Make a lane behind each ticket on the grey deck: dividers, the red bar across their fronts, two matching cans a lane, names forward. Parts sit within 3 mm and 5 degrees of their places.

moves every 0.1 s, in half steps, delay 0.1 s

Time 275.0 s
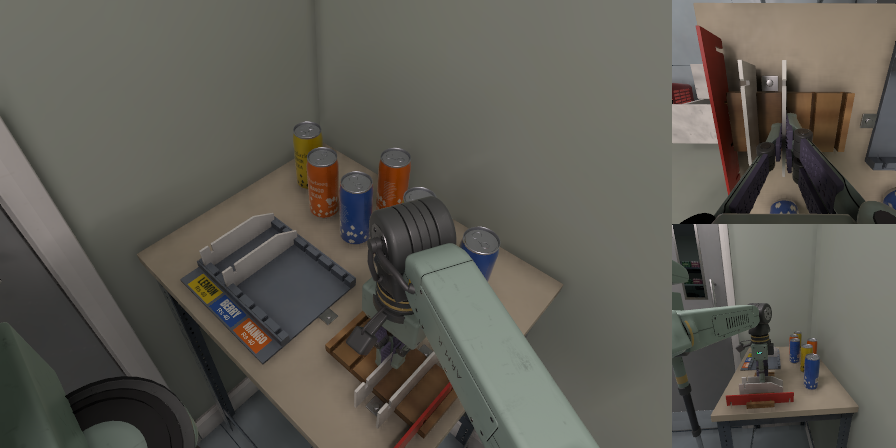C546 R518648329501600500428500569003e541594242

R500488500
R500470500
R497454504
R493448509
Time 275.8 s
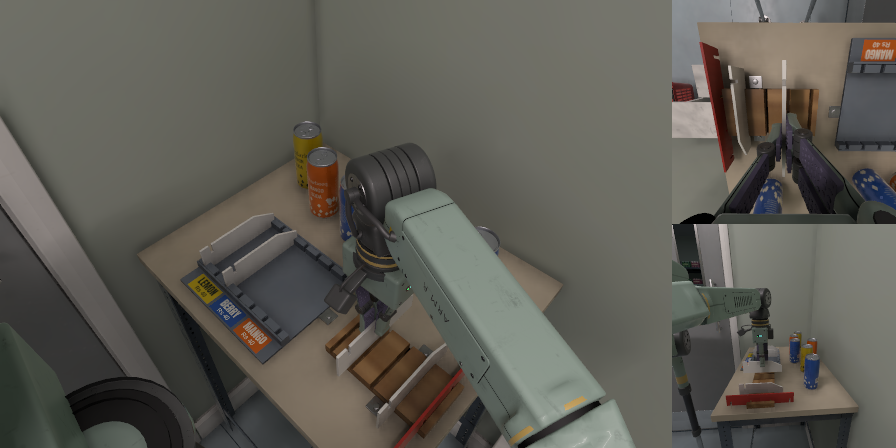C546 R510635337501600500428501569003e542586250

R420498572
R418498572e502488616
R418502574e501510626
R419506574e489504622
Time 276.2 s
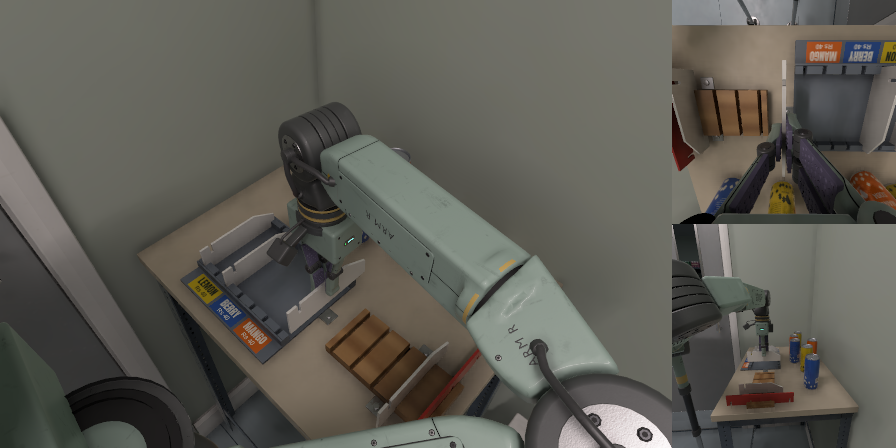C546 R493635353501600500427501569003e543579275

R429514566
R441526554
R462534535
R483532518
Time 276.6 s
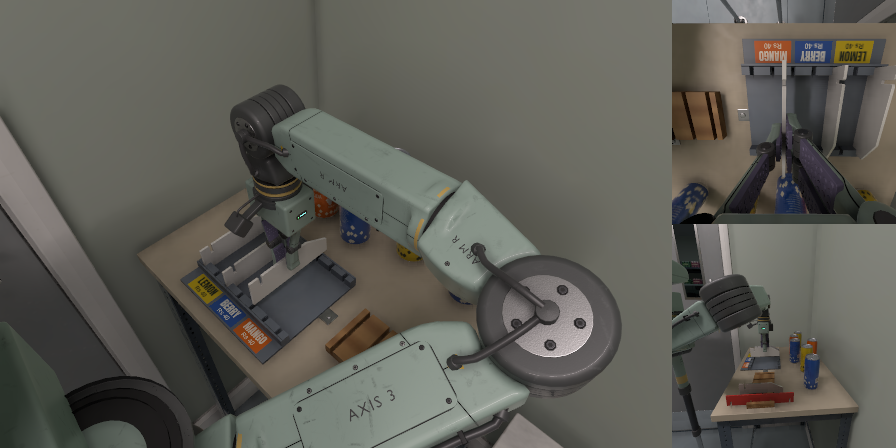C546 R478639366501600499427501569003e539579298

R495522505
hold
hold
hold
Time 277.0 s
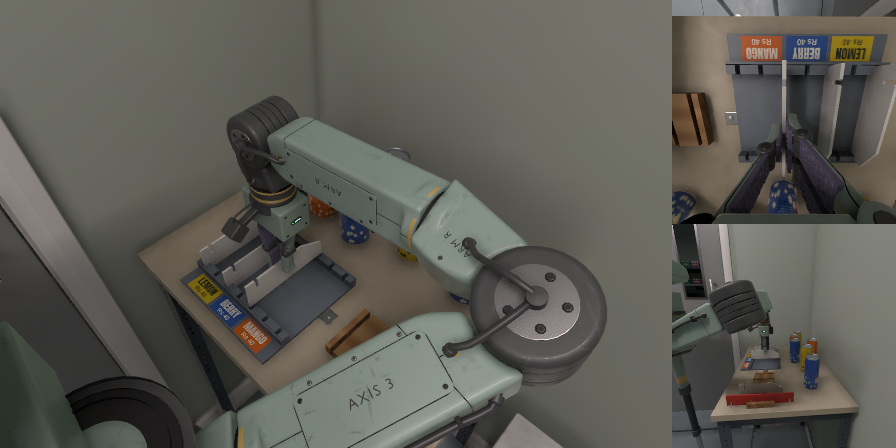C546 R477643367500600500428500569003e539581301

hold
R500504500
R500508498
R500510498500500502500
R500510500
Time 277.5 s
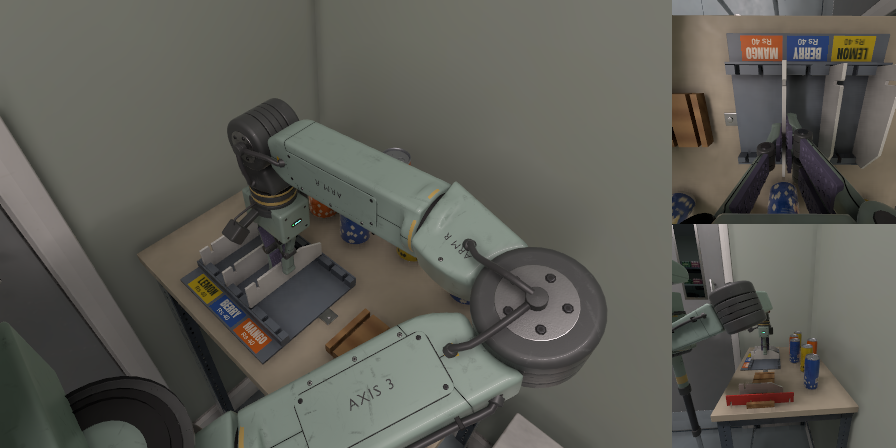C546 R477644367500600500428500569003e539581301

R500510500
R500512500
R500512500
R500510500
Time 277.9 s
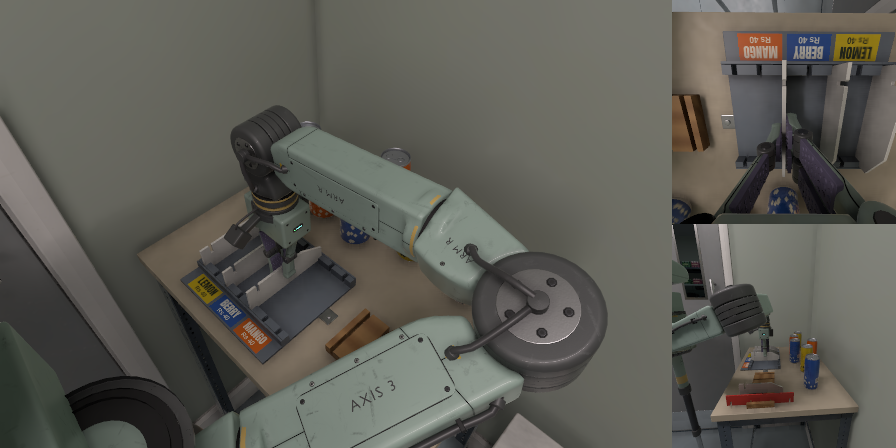C546 R477646367500600500428500569003e540582301

R500510500498500500510
hold
hold
hold
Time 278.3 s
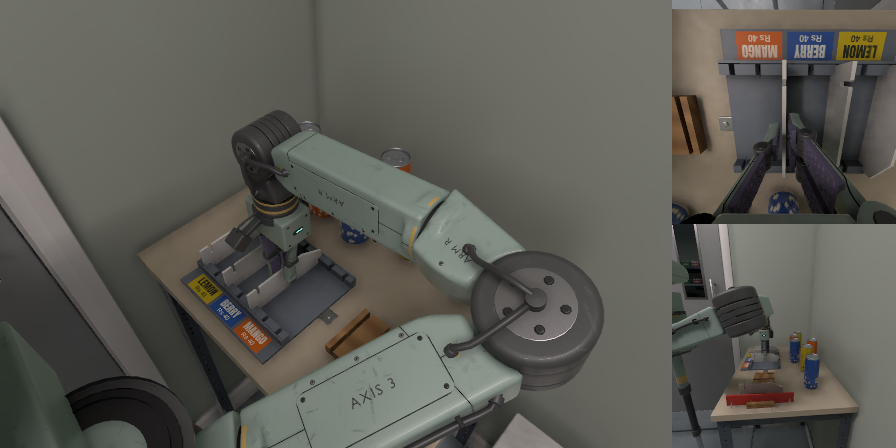C546 R477648367500600499427500569013e540583302

R500500500
hold
hold
hold
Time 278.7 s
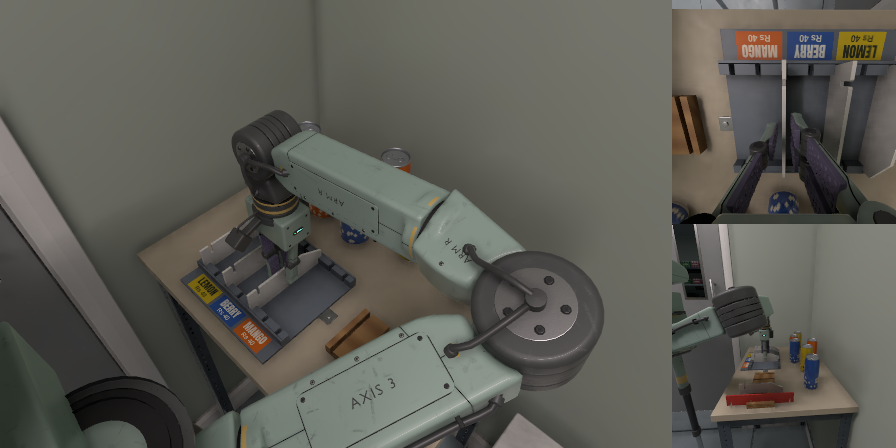C546 R477648367500600499428500569016e540583302

hold
hold
hold
hold
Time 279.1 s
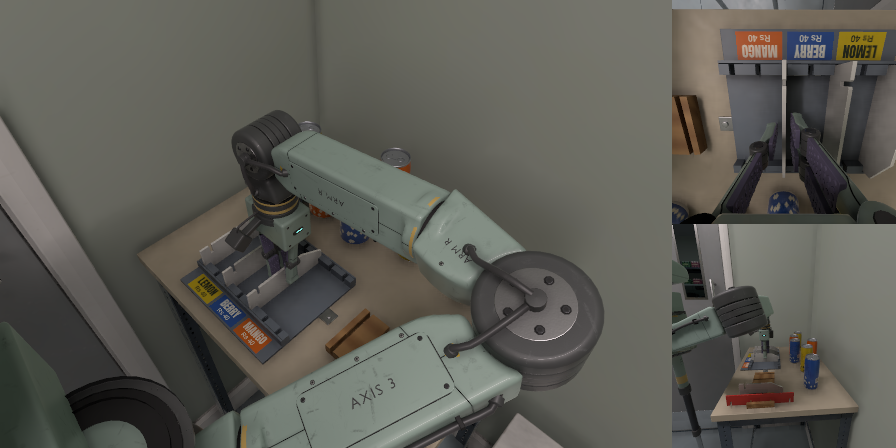C546 R477648367500600499428500569016e540583302

hold
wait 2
R500482500
R500462500
R502444498e497486491
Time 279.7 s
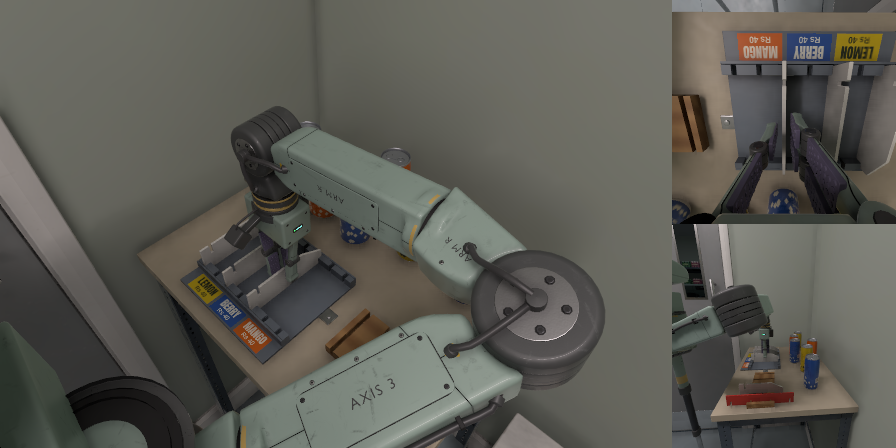C546 R477645367500600499428500569016e540583302

R509438491e506506491
R533452471e518518462
R556472450500500500500
R571488436e522504398
